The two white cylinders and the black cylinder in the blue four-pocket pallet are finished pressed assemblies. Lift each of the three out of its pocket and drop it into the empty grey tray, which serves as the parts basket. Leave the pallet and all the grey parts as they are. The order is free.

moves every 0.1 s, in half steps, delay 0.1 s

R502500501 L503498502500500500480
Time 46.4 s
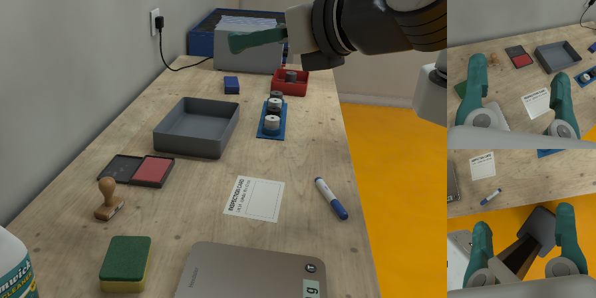C528 R595528494445582483507525597072e678451458 L514524375431532565569501572072e582457392

L501502513498500499500
L499510531495502497500
L496520557493504496500
L494532582491504492500
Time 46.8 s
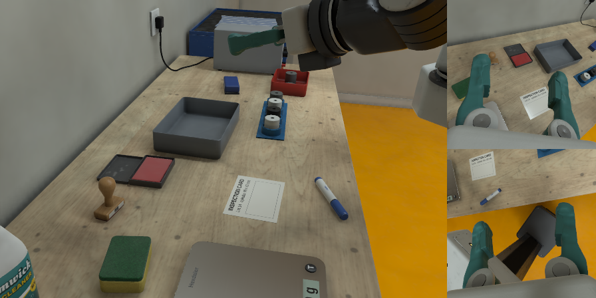C528 R595528494445582483507525597072e678451458 L513526379432535565570501572056e583456393

L492540600489504491500
L494544608489504491500
L498546609489504491500
L502548606489504491500
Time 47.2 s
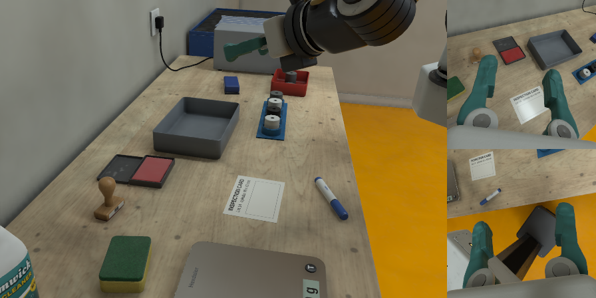C528 R595528494445582483507525597072e678451458 L511534399436542564572501570052e585454399

L504550608488506492500
L507550607488504492500
L509550606488504490500
L513552604488504490500
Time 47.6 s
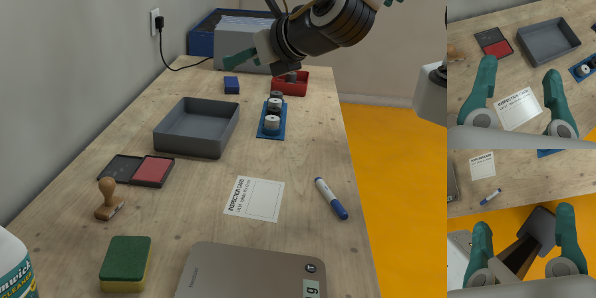C528 R595528494445582483507525597072e678451458 L511545420441551563574502567052e584454404

L516554604489504491500
L519554603489504491500
L520556601489504491500
L523556601489504491500
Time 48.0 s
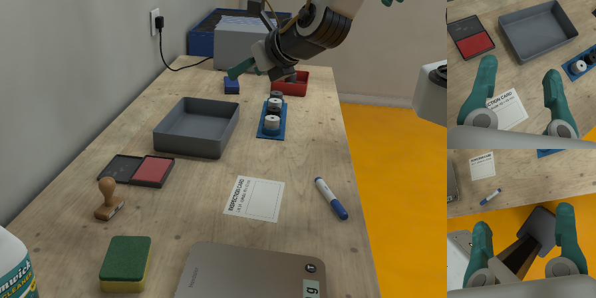C528 R595528494445582483507525597072e678451458 L514556441447560560576502565052e579455409

L524558602488504492500
L528558600488504492500
L533560600489504491500e468532575
L535560597491504492500e482534593
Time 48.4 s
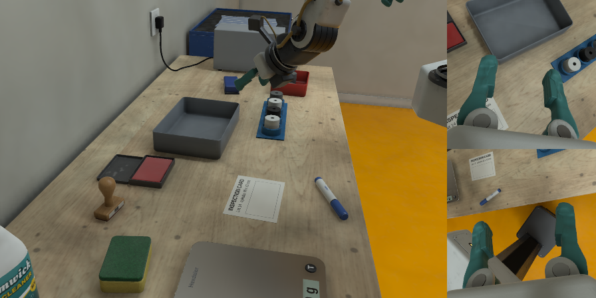C528 R595528494445582483507525597072e678451458 L518568461453567557578502562052e571460418

R504498501 L536560595490504493500e498538606
L538560592488504492500e513542609
L539560590488504492500e527546608
L542560589490504493500e537552605
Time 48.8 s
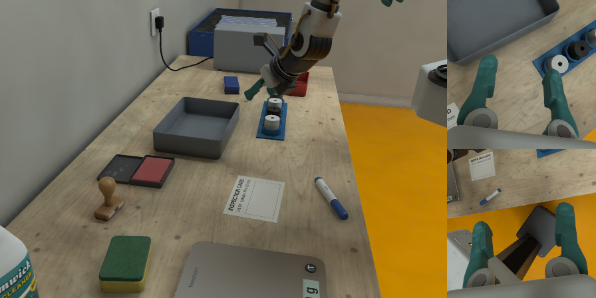C528 R595528494445582483507525597072e678451458 L525581481460574553580501559052e569468437

L545560589491504492500e545556599
L545560584491504492500e550556588
L540552571490504493500e548552569
L531538551492502495500e536540547
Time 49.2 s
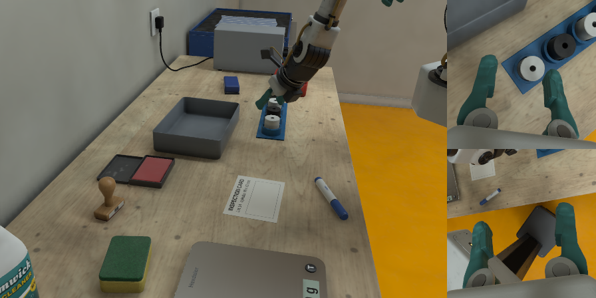C528 R595528494445582483507525597072e678451458 L534594498466580549582500557052e577478457

L517518528495502497500e520522525
L507506512
L502500501
hold
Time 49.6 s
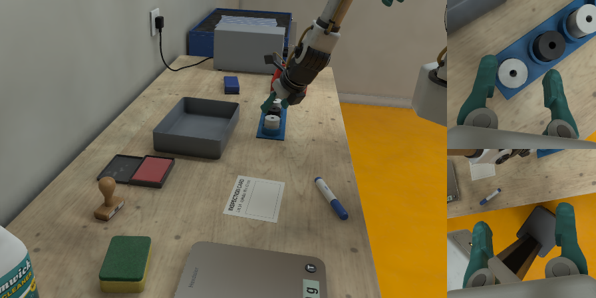C528 R596528494445582483507525597072e678451458 L537598504469583547583500556052e581484463

hold
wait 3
L501496498
hold
hold
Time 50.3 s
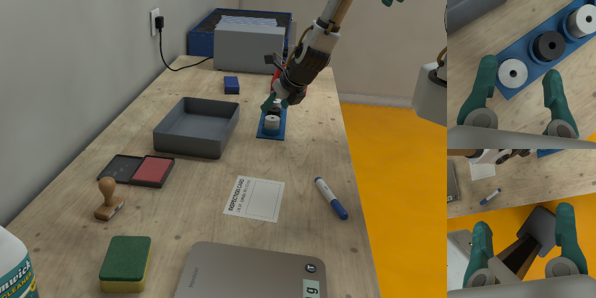C528 R595528494445582483507525597072e678451458 L537598504468582547583500556052e581484463

hold
L498506496
L493516493
L493522493
L497524498
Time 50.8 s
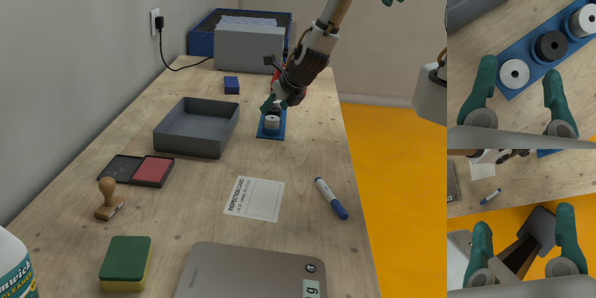C528 R596528494445582483507525597072e678451458 L536599503468582547583500556052e581485464

L499524502
L500526500
L500524500
L500520500500500500478
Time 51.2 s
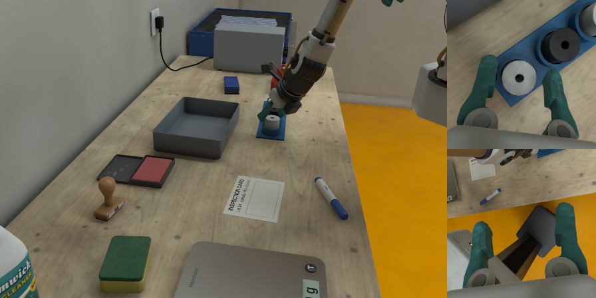C528 R595528494445582483507525597072e678451458 L535605503469583547583500556052e580490466

L501512498
L501504498
hold
hold
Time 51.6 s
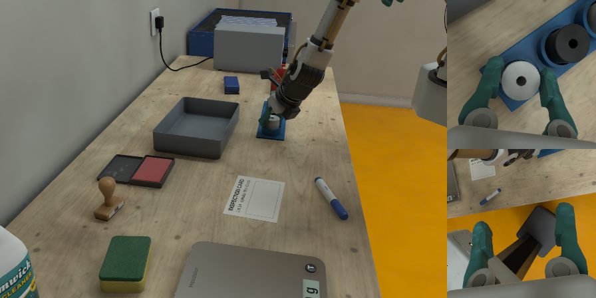C528 R595528494445582483507525597072e678451458 L535608503469583547583500556038e579493467

hold
L503496499
L503484499500500500490
L501468498
L501452498
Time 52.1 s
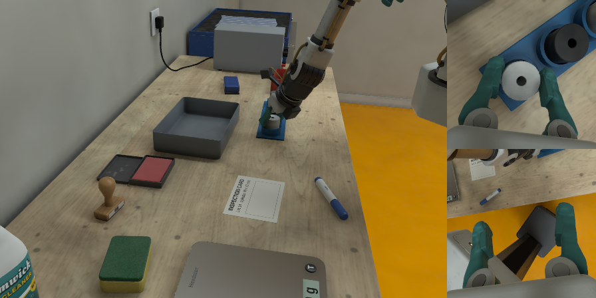C528 R595528494445582483507525597072e678451458 L535607503469583547583500556038e580492467

L501444498
L501442498
L500448500
L500468500
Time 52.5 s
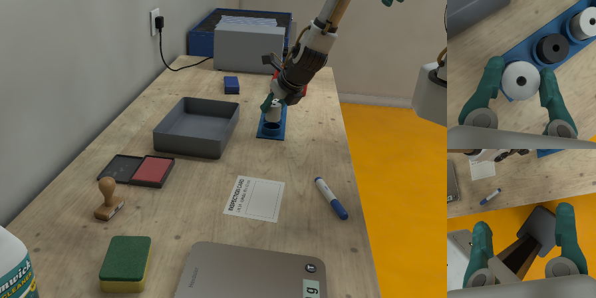C528 R595528494445582483507525597072e678451458 L535597503469583547583500556038e581483462

hold
L501498498
hold
hold
hold
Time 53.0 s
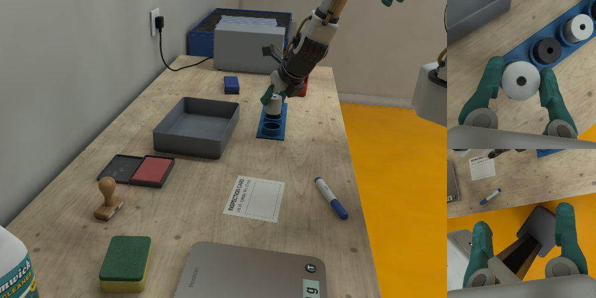C528 R595528494445582483507525597072e678451458 L535593503469583547583500556038e581480460

L484492502502500501500
L461488505e466500483
L432486513502498501500e440506471
L408486517e422514461
L393488518502498501500e409526453
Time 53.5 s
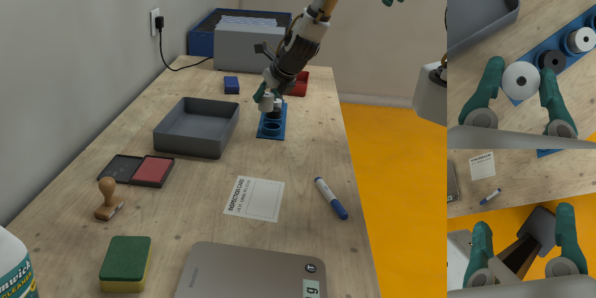C528 R596528494445582483507525597072e678451458 L528591505468582547583500556038e575480457

L387492520504498501500
L387496520
L387498520505498503500
L391514517
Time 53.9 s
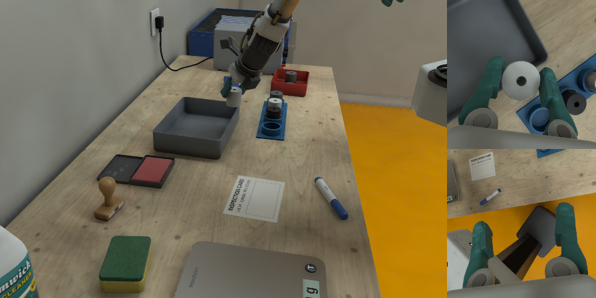C528 R595528494445582483507525597072e678451458 L506591509468582547582500557038e555488445

L404536516505498503500
L432556508505496503500
L469564504
L493556503
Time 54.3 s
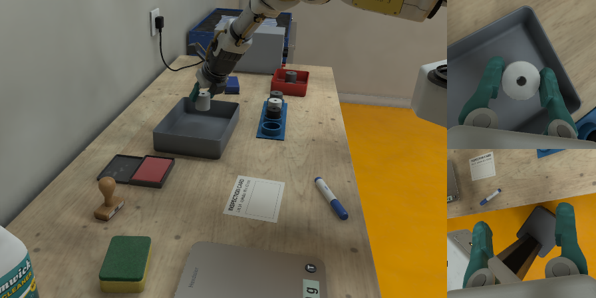C528 R595528494445582483507525597072e678451458 L487597512466580548581500558038e542510434

L502542501503498502514
L504524501
L504510501
L504502501
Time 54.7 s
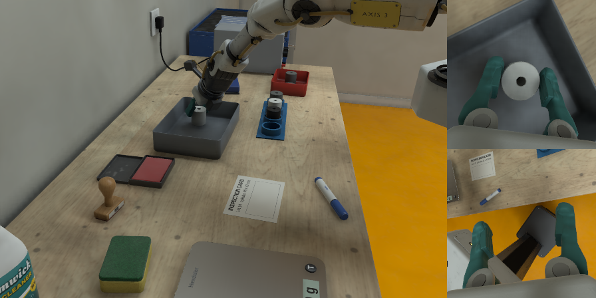C528 R595528494445582483507525597072e678451457 L485607512464579549580499560046e542518436

hold
hold
hold
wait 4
L506498499
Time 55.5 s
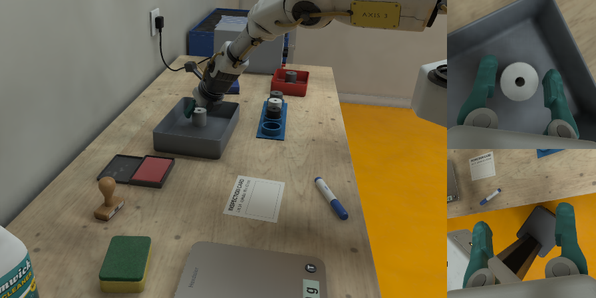C528 R595528494445582483507525597072e678451458 L485607512464579549580500560052e542519437

hold
hold
hold
L503480499
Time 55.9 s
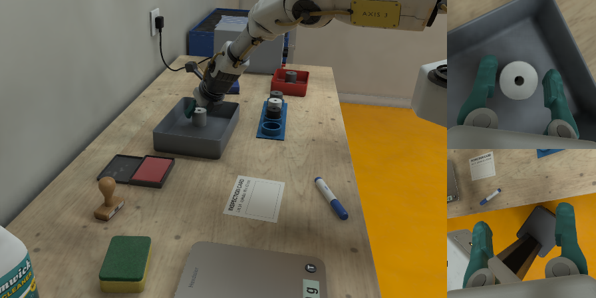C528 R595528494445582483507525597072e678451458 L486607512464579549580500560052e542518437

L506460499
L519438500
L542430506500502500500
L573446512498506499500
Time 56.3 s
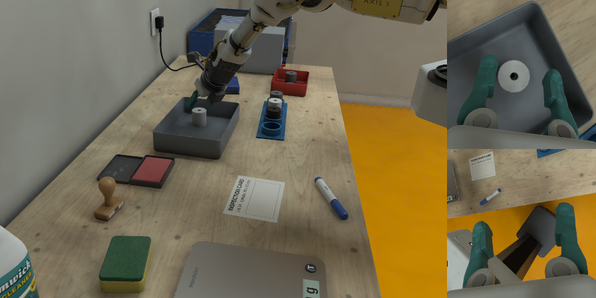C528 R595528494445582483507525597072e678451458 L488599512464579550580500560052e542511437

L599474517497506498500
L612494518497506498500
L614496519
L612496518497504501500
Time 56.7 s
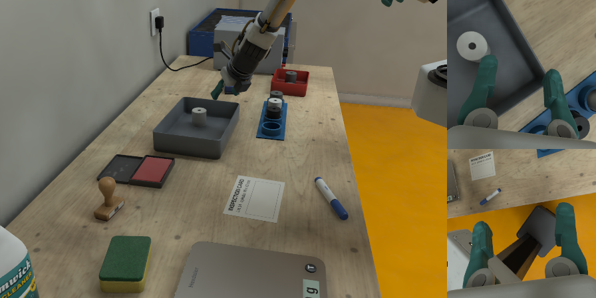C528 R595528494445582483507525597072e678451458 L506594516467580550583499556052e554494449

L611496517497506501500
L610502514497506501500
L601510513498506499500
L579512511498504499500
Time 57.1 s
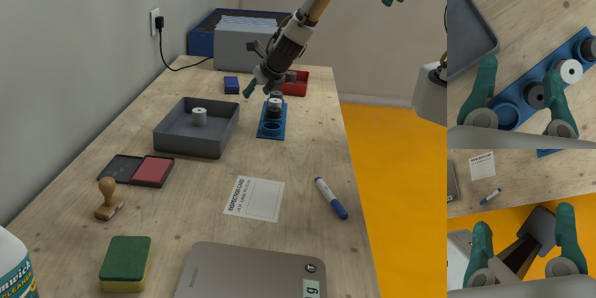C528 R595528494445582483507525597072e678451458 L528594519468580550585500553052e575488463

L555512507497504501500
L528506504497502501500
hold
hold
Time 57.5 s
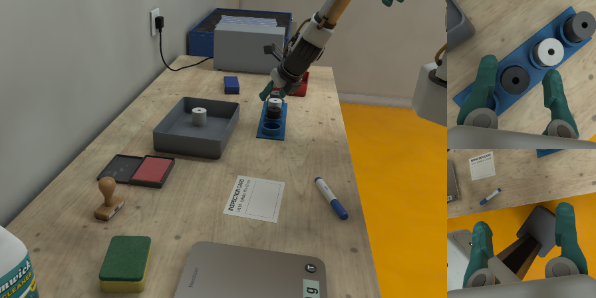C528 R596528494445582483507525597072e678451458 L537596521469581550586501552052e585488467

hold
hold
L505514496
L506528494
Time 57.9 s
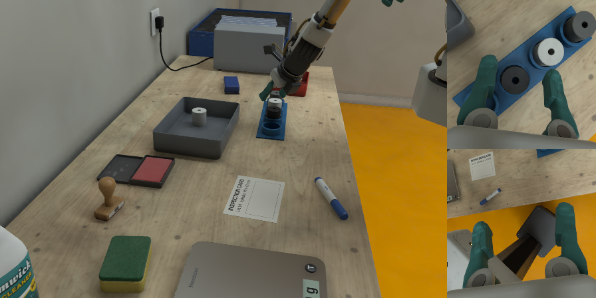C528 R595528494445582483507525597072e678451458 L537596521470581550586500552052e585488467

L504538493
L502540494e494534513
L503536495e493530510
L503528495501500498478e495526508
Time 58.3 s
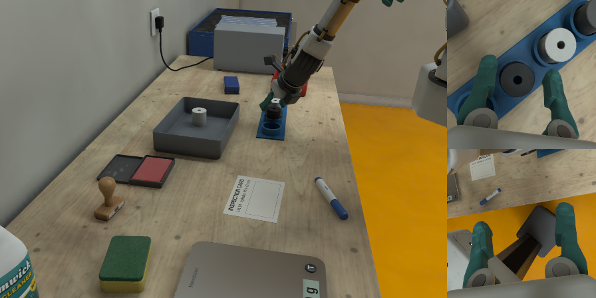C528 R596528494445582483507525597072e678451458 L538605520470581550586500552052e586494470

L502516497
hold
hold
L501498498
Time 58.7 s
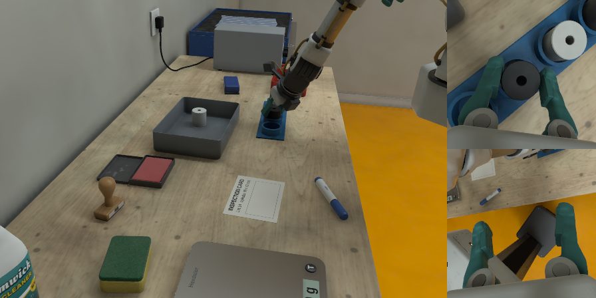C528 R595528494445582483507525597072e678451458 L538608520470581550586500551038e585497471

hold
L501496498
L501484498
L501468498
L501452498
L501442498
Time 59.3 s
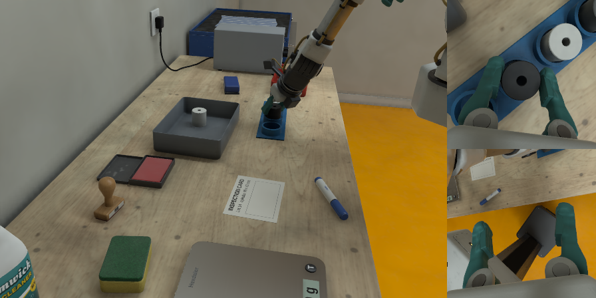C528 R595528494445582483507525597072e678451458 L538605520470581550586500552038e585495470

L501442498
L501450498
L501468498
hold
